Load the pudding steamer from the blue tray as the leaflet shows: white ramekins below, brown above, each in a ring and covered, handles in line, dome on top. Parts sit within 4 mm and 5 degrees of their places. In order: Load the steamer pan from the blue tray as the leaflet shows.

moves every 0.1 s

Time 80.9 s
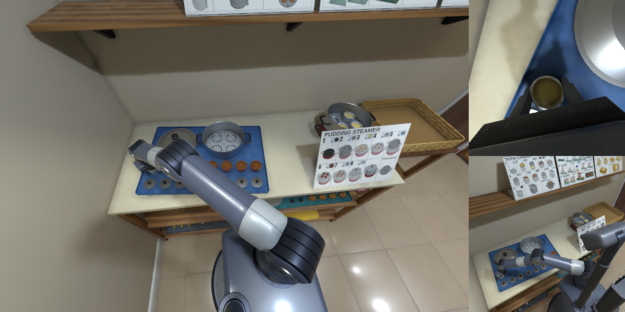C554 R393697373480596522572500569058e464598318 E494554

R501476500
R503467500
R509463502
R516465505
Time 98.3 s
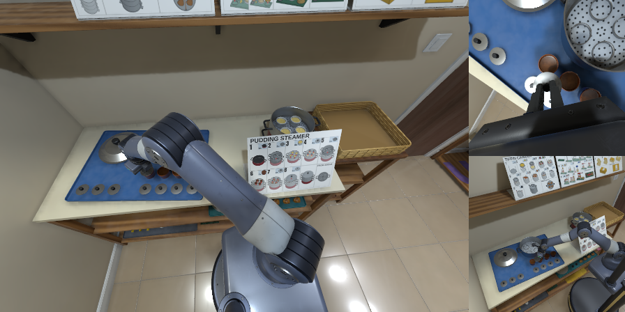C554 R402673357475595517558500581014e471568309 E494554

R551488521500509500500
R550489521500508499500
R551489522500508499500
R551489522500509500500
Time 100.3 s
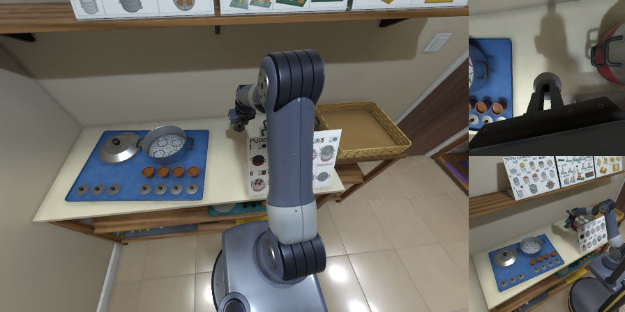C554 R510651405491596528595500530014e526543322 E494554

R551497522501508500500
R551500521501509500500
R551501521500509499500
R552501522500508499500
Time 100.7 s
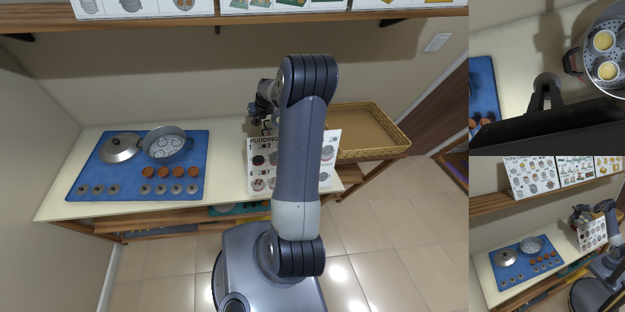C554 R532651415495596529598500518014e535547327 E494554

R552501522500508500500
R551501521500509500500
R551501521501509499500
R550501521501508499500
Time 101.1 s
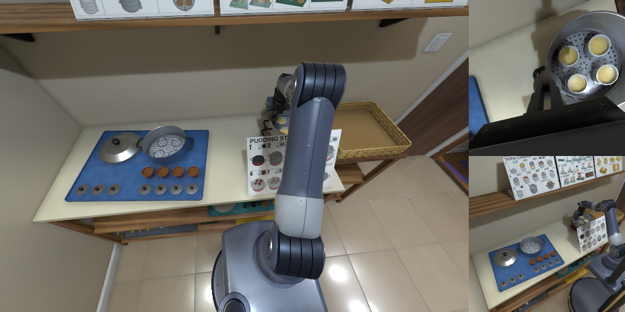C554 R555652425498596529600500505014e545554334 E494554

R550501521500508500500
R551501521500509500500
R551501521501509500500
R549501520501508500500
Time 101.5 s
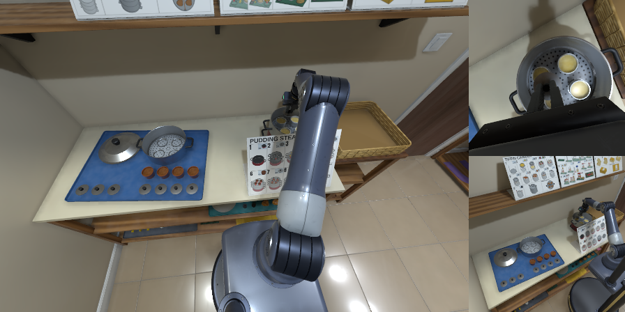C554 R577653434502596529600501493014e554564340 E494554

R543501517501507500500
R535501514500506499500
R524500509500504499500
R514499505
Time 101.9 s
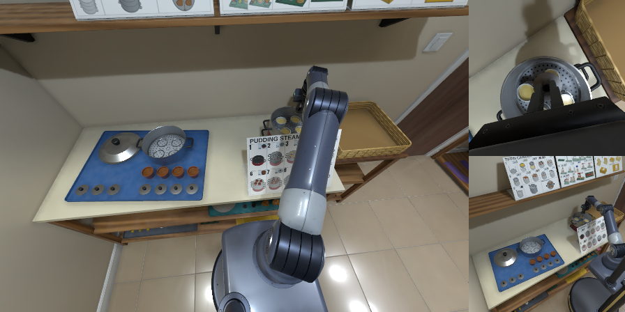C554 R590653440504596529599500485014e562576345 E494554

R506499502501501500500
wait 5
R499499499
hold
hold
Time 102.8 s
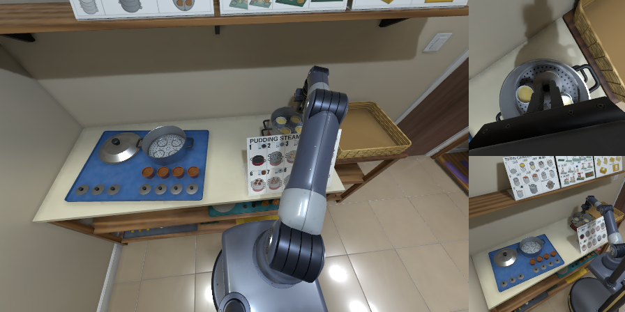C554 R591653440504596529599500484014e562577345 E494554

hold
R499503499
R499508499
R499517500
R499524500
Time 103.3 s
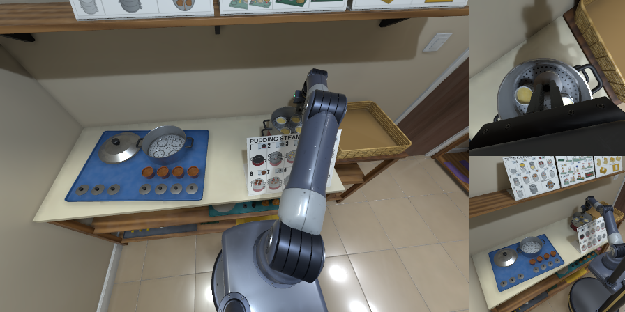C554 R591657441504596529599500484014e562579346 E494554

R499527500
R499524499
R500518499
R500511499
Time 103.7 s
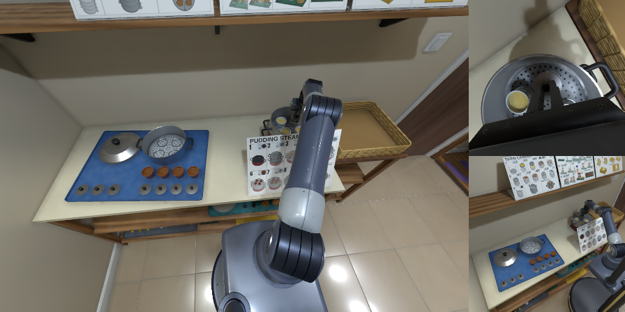C554 R590668441504596529599500485014e563584348 E494554

R500506499
R500503499500500500515
hold
hold
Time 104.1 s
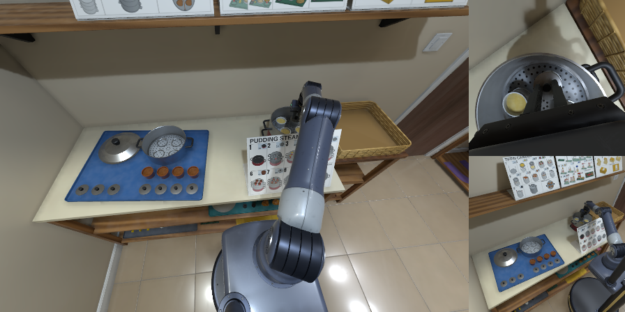C554 R590670441504596529599500485027e563585348 E494554

hold
hold
hold
R499494499
R499487499
